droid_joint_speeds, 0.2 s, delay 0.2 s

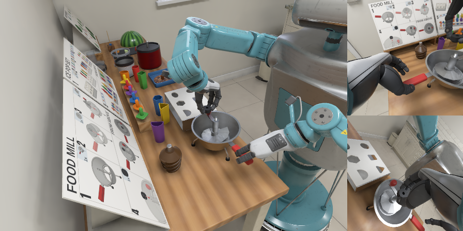R joints 125 22 -101 82 137 -114 -127, 464 -142 963, 0 1 -100, -98 -19 0, 21, tips 15 27 124, 24 64 125, 6 64 125. L joints 104 45 -87 143 48 -73 114, 441 42 901, -1 -50 -87, -100 1 1, 40, tips 15 -20 124, 24 -74 125, 6 -75 126. Torso joints 162. Base. Camera 798 333 1404, -31 -71 -63, -89 46 -8

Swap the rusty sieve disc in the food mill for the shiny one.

[0.01, -0.12, -0.06, 0.27, -0.16, 0.08, -0.34, 0.93, 0.000, 0.000, 0.000, 0.000, 0.000, 0.000, 0.000, 0.000, 0.000, -0.01, 0.00, -0.01, -0.01, -0.01, 0.01, -0.01, 0.58, 0.000, 0.000, 0.000, 0.000, 0.000, 0.000, 0.000, 0.000, 0.000, 0.003, 0.000, 0.000, 0.00]
